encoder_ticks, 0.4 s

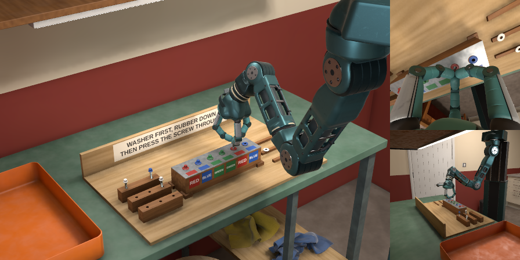R joints 38 21 108 28 -98 146, 450 -227 99, 0 0 -100, -99 -13 0, 4, tips 0 -10 136, 9 5 137, -9 5 137. Torso joints 712. Base. Camera -156 1149 987, 41 -77 -49, -88 -47 -1
2483,2292,3276,2363,932,3710,4,0,-10,136,9,5,137,-9,5,137,712,0,0,2048

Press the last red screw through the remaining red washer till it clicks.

2482,2269,3239,2359,984,3683,3,0,4,124,-10,-7,118,10,-6,118,712,0,0,2048
